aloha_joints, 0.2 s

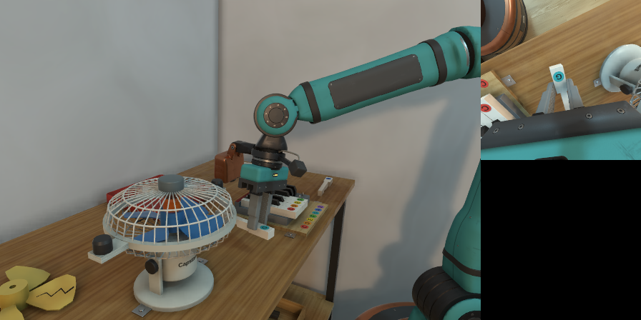R joints -20 -12 122 10 63 37, 504 199 67, 7 18 -98, 35 92 20, 23. Camera 344 803 373, 30 -91 -27, -95 -32 2
[-0.353, -0.206, 2.124, 0.168, 1.097, 0.648, 0.21]

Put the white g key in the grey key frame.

[-0.343, -0.234, 2.017, 0.160, 1.234, 0.662, 0.00]
